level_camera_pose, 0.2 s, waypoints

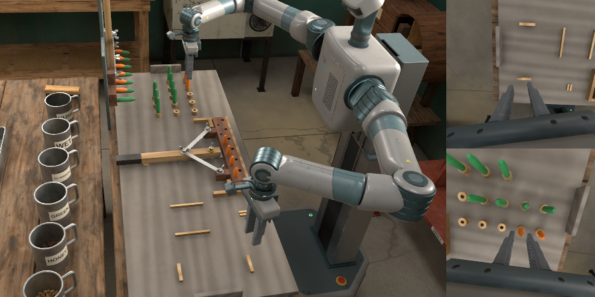R -58 1103 1802, 0 100 0, -21 0 98, 30. L 167 1023 862, 0 100 1, -39 -1 92, 34. Base. Camera 1204, 5 64 77, 100 -8 0
R486776700500600500479500598030 L542756466500600501461499592034 B500500500

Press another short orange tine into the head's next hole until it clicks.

R486776700500600500480500598030
